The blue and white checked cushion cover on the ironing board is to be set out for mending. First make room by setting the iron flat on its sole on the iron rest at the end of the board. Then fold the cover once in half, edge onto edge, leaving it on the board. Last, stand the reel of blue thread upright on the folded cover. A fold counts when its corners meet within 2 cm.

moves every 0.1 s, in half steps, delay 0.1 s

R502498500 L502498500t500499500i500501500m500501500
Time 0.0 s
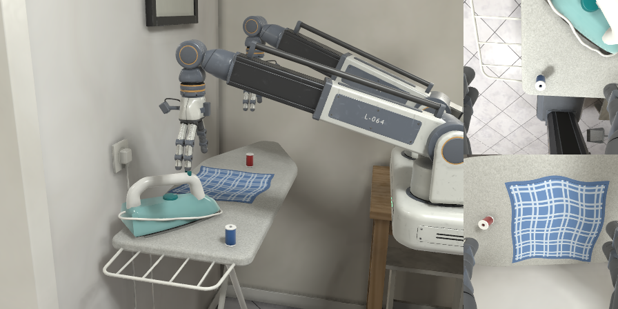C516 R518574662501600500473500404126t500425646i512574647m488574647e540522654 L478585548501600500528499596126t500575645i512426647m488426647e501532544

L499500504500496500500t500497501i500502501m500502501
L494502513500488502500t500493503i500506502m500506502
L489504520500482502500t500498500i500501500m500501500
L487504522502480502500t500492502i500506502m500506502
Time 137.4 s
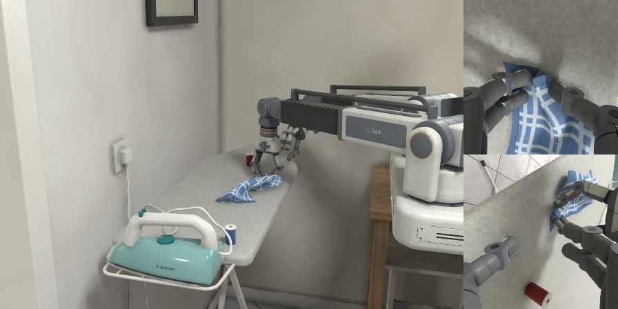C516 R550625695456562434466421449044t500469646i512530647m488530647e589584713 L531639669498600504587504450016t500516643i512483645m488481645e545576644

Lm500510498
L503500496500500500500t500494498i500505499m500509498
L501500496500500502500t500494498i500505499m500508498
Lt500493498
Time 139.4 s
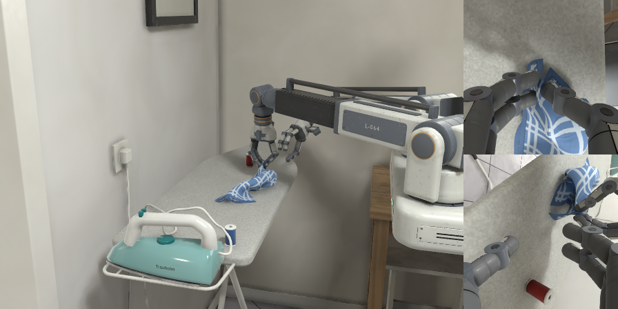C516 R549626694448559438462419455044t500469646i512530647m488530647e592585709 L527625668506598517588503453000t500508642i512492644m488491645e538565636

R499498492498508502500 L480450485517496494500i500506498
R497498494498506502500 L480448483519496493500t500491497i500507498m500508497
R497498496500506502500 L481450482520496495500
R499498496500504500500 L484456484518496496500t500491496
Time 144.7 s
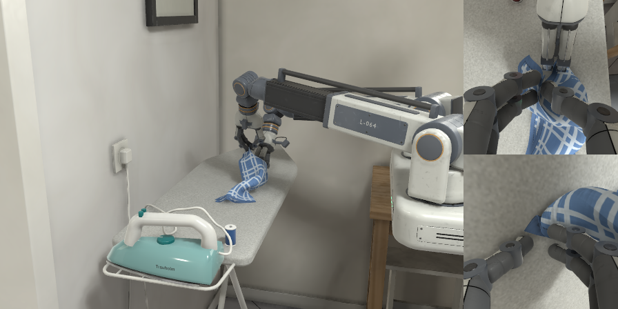C516 R523637669479586453466449421014t500484646i512515647m488515647e554581682 L516609658508590543592510462000t500508644i512493646m488491646e529556614

R480496513512492496500 L503498494
R478496513512492496500 L503498494
R477498511512492498500 L501496492
R477498511512492498500 L501496492
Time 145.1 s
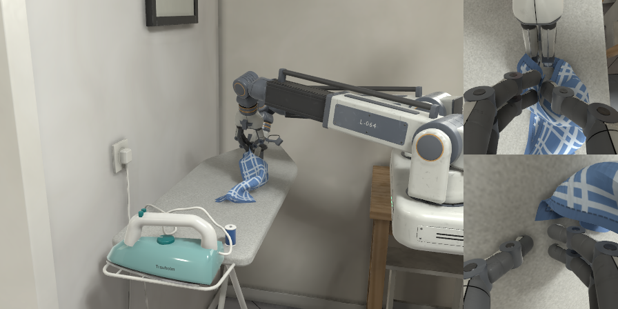C516 R518637673485590460469457415014t500484646i512515647m488515647e547579682 L517609657508590543592510462000t500508644i512493646m488491646e529556613

R479498511510492497500 L501496494
R479498511510492497500 L501496494
R481498509510492499500 L501496494
hold
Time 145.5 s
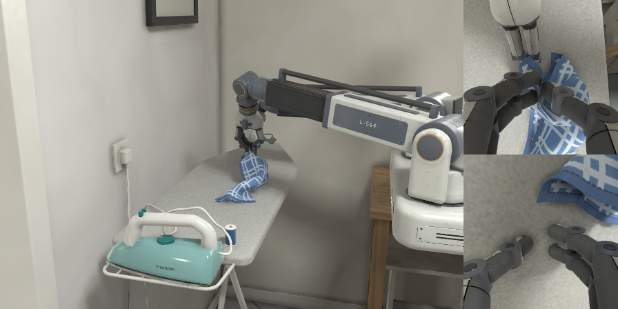C516 R514638675489593466473464410014t500484646i512515647m488515647e541578682 L516609656508590543592510462000t500508644i512493646m488491646e529556612

hold
R500496498500500500500
hold
R502496498 L504498497
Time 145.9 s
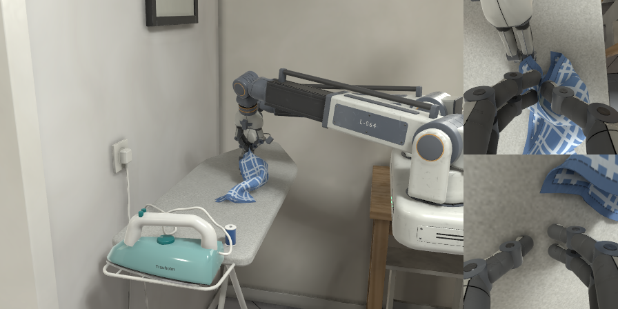C516 R513637676489594467475466410014t500484646i512515647m488515647e540578682 L516609656508590543592510462000t500508644i512493646m488491646e529556612

R506486497 L515498494500502502500
R510476497 L527498488499504504500
R516470496 L534498485497506504500
R521472493498502500500 L536500485497506504500
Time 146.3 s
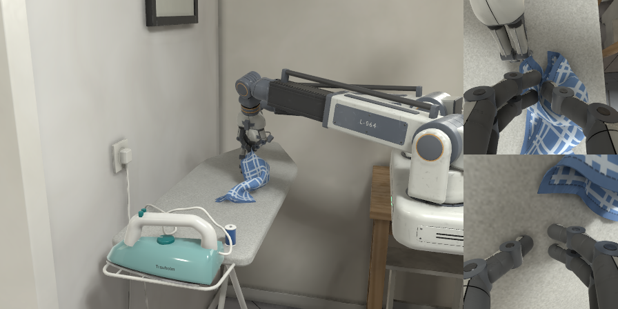C516 R514635675489594467475466410014t500484646i512515647m488515647e542575681 L520609654507591542591512460000t500508644i512493646m488491646e534556611

R529480490494508501500 L536500485497506504500
R535488489488514504500 L536498485497506506500
R539494489486518504500 L536498485497506506500
R541498486486516504500 L537500487497506504500
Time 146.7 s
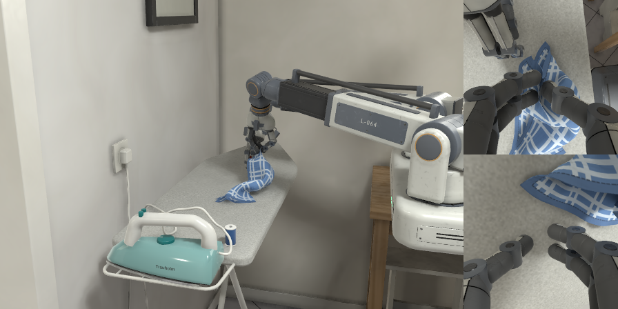C516 R520631674485592463469460414014t500484646i512515647m488515647e550574681 L527609651505592539588514456000t500508644i512493646m488491646e542556609

R537498487488514504500 L535500487497506504500
R529498490490512503500 L529500488497506504500
R517498494 L519498491
hold
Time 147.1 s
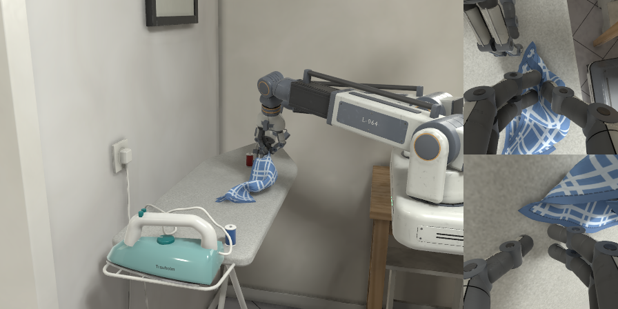C516 R526631672480589458462454420014t500484646i512515647m488515647e558575681 L533610649504593537586516452000t500508644i512493646m488491646e547556608

hold
hold
hold
R501496496
R502500486498502502500
